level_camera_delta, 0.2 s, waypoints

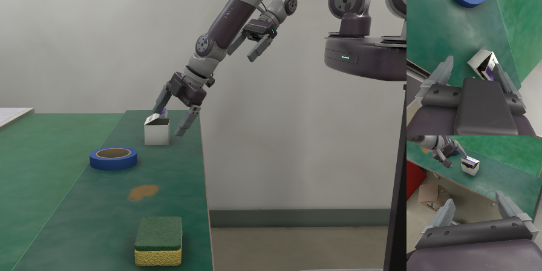R 116 95 1355, -64 67 -37, -59 -13 79, 94. L -91 257 1124, -50 86 11, -61 -44 66, 94. Camera 332, 0 26 97, 100 0 0

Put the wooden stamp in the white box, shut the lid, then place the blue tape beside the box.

R500500500500500500500 L509526500500500499500
